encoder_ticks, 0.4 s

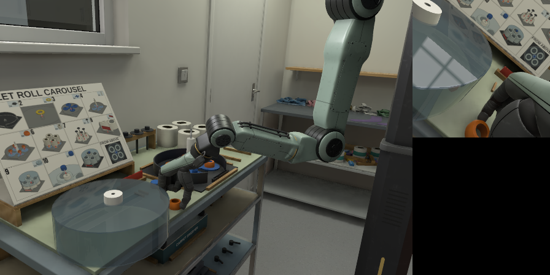R joints -53 -1 106 -26 -78 44, 418 332 902, 0 0 -100, 99 15 0, 19, tips 20 29 148, 20 83 149, 8 53 86, -14 48 77. Torso joints 773. Base. Camera -119 988 1342, 53 -80 -27, -82 -56 5
1442,2033,3258,1756,1159,2551,19,20,29,148,20,83,149,8,53,86,-14,48,77,773,0,0,2048

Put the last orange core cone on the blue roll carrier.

1484,2020,3339,1805,1131,2442,4,21,46,144,22,67,145,8,53,80,-14,49,72,773,0,0,2048
